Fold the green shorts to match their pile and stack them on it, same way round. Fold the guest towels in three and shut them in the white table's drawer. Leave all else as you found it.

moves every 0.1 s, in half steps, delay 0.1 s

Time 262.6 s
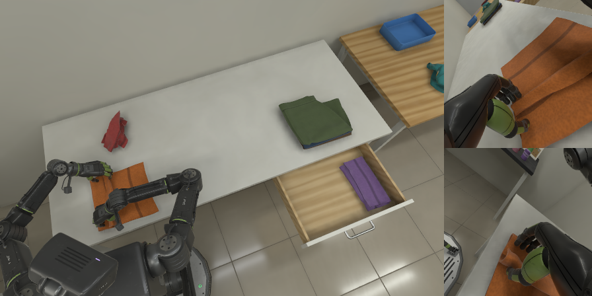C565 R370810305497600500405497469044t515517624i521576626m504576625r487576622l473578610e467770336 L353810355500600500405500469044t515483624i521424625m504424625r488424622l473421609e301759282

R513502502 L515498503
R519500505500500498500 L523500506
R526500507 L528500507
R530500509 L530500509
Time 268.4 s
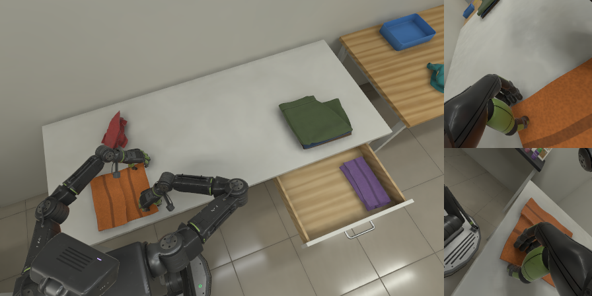C565 R417815322497600499407497463034t515522624i521571625m504571625r487572622l472574610e513757319 L396815372494600497407493464034t515478625i521429626m504428625r488428622l473426609e337757303

R500506498 Li501499500
Ri501501501
R500504498m500500501
Lt499500500i500499500
hold
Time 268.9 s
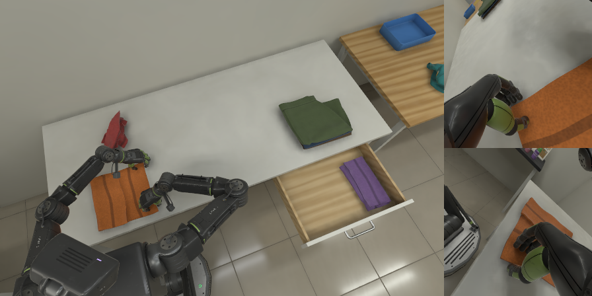C565 R417815322497600499407497463034t515522624i521571626m504571625r487572622l472574610e513757319 L396815372494600498407494463034t515478625i521429625m504428625r488428622l473426609e337758303

Rt499500500i500502500m499501501 Li500498500
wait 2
Rt500503500i500498500m500499500r500492500l500493500 Lt500496499i500501500r500505500l500505500
R497504496t501510498i500494499m500497499 L495504495t501486497i500506499m500503500
R495504497t502520495i500489498m500494498 L493506495t502476493i500511498m500506499
R495502497t503531489i500483495m500491497l500498500 L491504496t504466486i500518495m500510497l500502500
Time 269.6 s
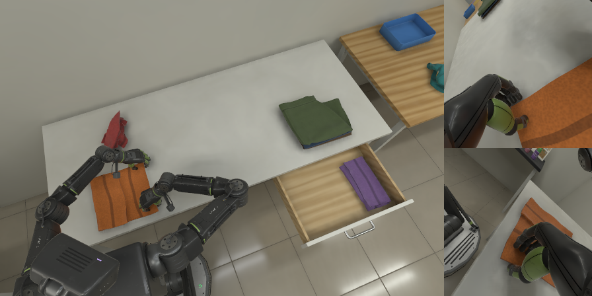C565 R417815322497600499407497463029t515525624i521569625m504570625r487566622l472568610e512757319 L396815371494600498407494463029t515473624i521430625m504429625r488432622l472430609e337758303

R497502496t504533484i499480493m501489497r500498500l500497500 L491504494t504469485i499519494m500511497r500503500l500503500
R497502496500500500500t502522489m501491498r500497500l500496500 L491502494t502479490m500509498r500504500l500504500
R497502496t503520489i499484494m500493498r500496500l500496500 Lt502480489i499518494m501508498r500505500l500504500
R495504497t503518491i500484495m500494499r500496500l500496500 L491504496t503480490m501508498r500505500l500505500
